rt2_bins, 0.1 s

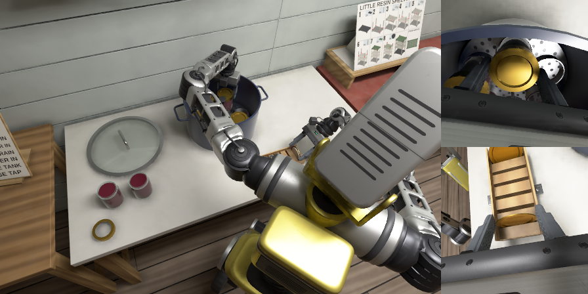R 401 135 60, -58 41 -71, 57 82 0, 64. L 474 535 112, 1 1 -100, 23 -97 -1, 73. Base. Camera -290 72 931, 49 31 -81, 55 -83 2

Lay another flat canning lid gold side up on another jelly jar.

0 128 128 132 128 128 128 115 128 128 128 128 128 128 60 128 128 128
